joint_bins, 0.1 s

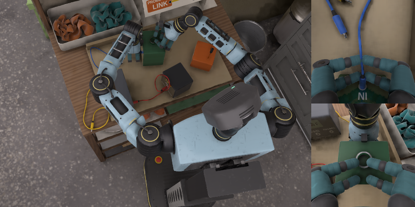R joints 70 1 -56 59 79 -75 49, 558 124 1030, 3 63 -78, 100 -4 1, 11, tips 18 -14 109, 19 14 109, -19 13 108, -19 -14 108. L joints 76 37 -84 71 -100 84 32, 566 231 908, 0 0 -100, 100 -4 0, 0, tips 19 4 107, 19 -6 108, -19 -10 108, -19 10 108. Torso joints 728. Base. Camera -154 327 2285, 31 -11 -94, -16 -99 7

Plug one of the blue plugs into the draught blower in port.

128 128 128 128 128 128 128 26 128 128 128 128 128 128 128 128 128 128 128 128 128 127 128 128 128 128 129 0 128 129 129 128 127 129 128 128 129 128 128 129 128 128 128 128
